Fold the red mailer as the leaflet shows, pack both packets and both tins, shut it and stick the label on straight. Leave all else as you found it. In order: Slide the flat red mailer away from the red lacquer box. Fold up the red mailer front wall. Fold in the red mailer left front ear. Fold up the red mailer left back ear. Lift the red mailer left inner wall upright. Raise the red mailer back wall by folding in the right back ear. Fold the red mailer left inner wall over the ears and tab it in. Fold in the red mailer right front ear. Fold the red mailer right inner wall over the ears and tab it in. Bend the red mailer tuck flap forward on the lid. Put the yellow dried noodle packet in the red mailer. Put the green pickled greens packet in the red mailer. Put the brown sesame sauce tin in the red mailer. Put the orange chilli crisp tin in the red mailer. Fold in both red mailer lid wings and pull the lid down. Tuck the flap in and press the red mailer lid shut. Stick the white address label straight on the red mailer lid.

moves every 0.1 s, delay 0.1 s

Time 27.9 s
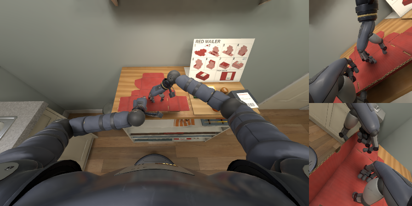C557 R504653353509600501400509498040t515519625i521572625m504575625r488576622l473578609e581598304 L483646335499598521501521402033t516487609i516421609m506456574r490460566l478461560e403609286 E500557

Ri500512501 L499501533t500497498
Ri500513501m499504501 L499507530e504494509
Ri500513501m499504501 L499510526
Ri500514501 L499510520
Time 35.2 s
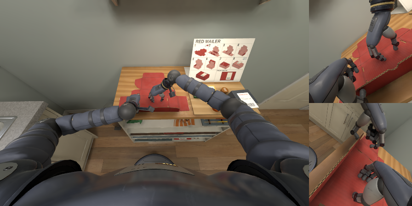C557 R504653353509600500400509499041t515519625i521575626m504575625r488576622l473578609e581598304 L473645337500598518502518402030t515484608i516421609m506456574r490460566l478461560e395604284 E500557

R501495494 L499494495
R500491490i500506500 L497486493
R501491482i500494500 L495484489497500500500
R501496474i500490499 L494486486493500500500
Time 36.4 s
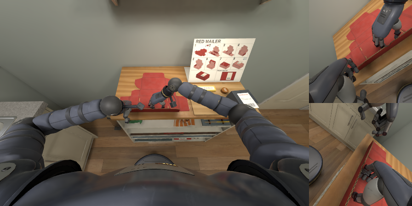C557 R504653337511599500401511498041t515519625i521574625m504575625r488576622l473578609e589600298 L463635313500597477502477403032t516485608i516421609m506456574r490460566l478461560e385596280 E500557

R503514500 L496515493499500500500
Ri500504501 L498521498504500500500
Ri500505502 L500524500506500500500
Ri500506502m500503502 L500523501507500500500
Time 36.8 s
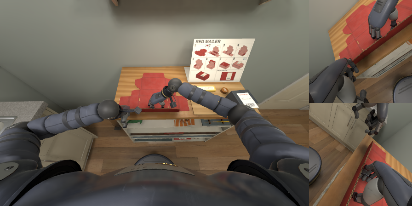C557 R504653338509600501400509499038t515519625i521572624m504573624r488576622l473578609e589601298 L461641309500597475501475403032t516485608i516421609m506456574r490460566l478461560e383597276 E500557

Ri500507502m500504502 L500514501
hold
Ri500508502m500505502
Ri500509502
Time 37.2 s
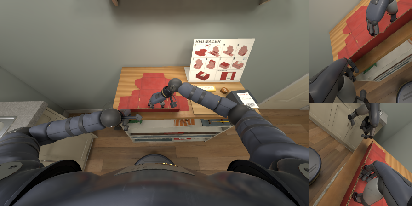C557 R504653338509600501400509498039t515519625i521572625m504573625r488576622l473578609e589601298 L461647309500598481501481402032t516485608i516421609m506456574r490460566l478461560e382599273 E500557

hold
Ri500510502m499505502
Ri500510502m499505502 L500501503
Ri500511502m499506502 L499502505
hold
Ri500512501m500506501
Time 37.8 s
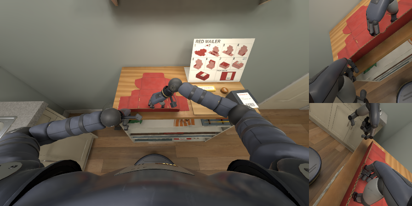C557 R504653338509600501400509498040t515519625i521573625m504574625r488576622l473578609e589601298 L461647310500598481501481402032t516485608i516421609m506456574r490460566l478461560e382599273 E500557

hold
Ri500512501
Ri500513501 L499501505502500500500
L496501512507500500500
L494502518511500500500
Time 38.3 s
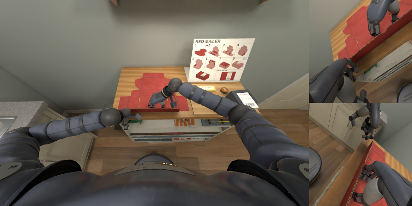C557 R504653338509600501400509498040t515519625i521573625m504575625r488576622l473578609e589601298 L460647310500598482501482402032t516485608i516421609m506456574r490460566l478461560e382599273 E500557

L493503520512501500500e494495496
Ri500513502 L495502522510501500500
L503501528505500500500
Ri500514502 L511500532
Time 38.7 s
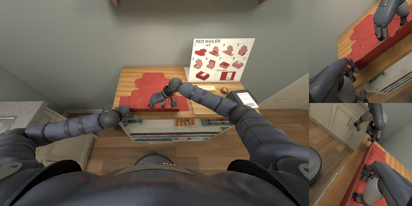C557 R504653338509600501400509498041t515519625i521574625m504576625r488576622l473578609e589601298 L458648319500600499500499400031t516485608i516421609m506456574r490460566l478461560e380597272 E500557

Ri500515501 L517499532500500500500
Rm500503501 L520499529i500499500
Ri500516500m500502501 L522500523
L522501515i500498500
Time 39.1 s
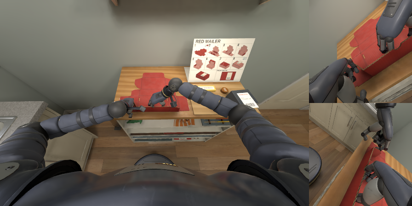C557 R504653338509600501400509498041t515519625i521573626m504577626r488576622l473578609e589601298 L465647331500600500500500400031t516485608i516422609m506456574r490460566l478461560e388601280 E500557

Ri500516500m500501501 L520502506
Ri500517501 L516501501e513504509
Rm500500502 L508501501
hold
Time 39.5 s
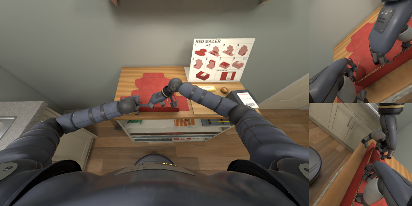C557 R504653338509600501400509498041t515519625i521573625m504577625r488576622l473578609e589601298 L474647335500600500500500400032t516485608i515420609m506456574r490460566l478461560e396604285 E500557

Ri500518501
Rm499499501 Li500501500
Li500501499m500500501
L500502502t501494498i501507498
Ri501518500m500498501 L503503503t502488498i502512499
